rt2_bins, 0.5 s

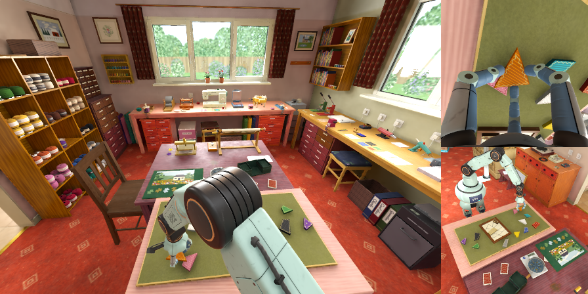R 446 344 65, 9 8 -99, 99 -15 8, 39, tips 0 -28 147, 24 14 146, -24 13 147. Base. Head -6 30. Camera 59 201 794, 86 -9 -50, -10 -99 0

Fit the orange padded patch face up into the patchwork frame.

0 130 76 136 142 124 55 211 128 128 128 129 127 128 128 128 128 128 128 128 128 128
